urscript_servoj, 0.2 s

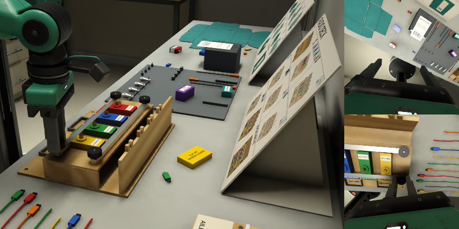R joints 64 109 -77 105 -85 77 -2, 329 -682 77, -1 0 -100, -4 -100 0, 25. L joints 117 30 -95 95 -66 97 -115, 562 111 319, 0 0 -100, 0 -100 0, 110. Torso joints 555. Base. Camera 526 -1298 431, 2 90 -43, 100 0 3
servoj([1.1177, 1.9090, -1.3381, 1.8277, -1.4786, 1.3468, -0.0364]) # right
rq_move(198) # right
servoj([2.0429, 0.5312, -1.6545, 1.6511, -1.1528, 1.6941, -2.0122]) # left
rq_move(0) # left
set_torso([0.555])
set_base([0.000, 0.000, 0.0000])

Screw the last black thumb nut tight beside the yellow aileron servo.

servoj([1.1097, 1.9074, -1.3292, 1.8277, -1.4811, 1.3446, 0.4988]) # right
rq_move(216) # right
servoj([2.0427, 0.5305, -1.6546, 1.6498, -1.1527, 1.6946, -2.0128]) # left
set_base([0.000, 0.000, -0.0002])
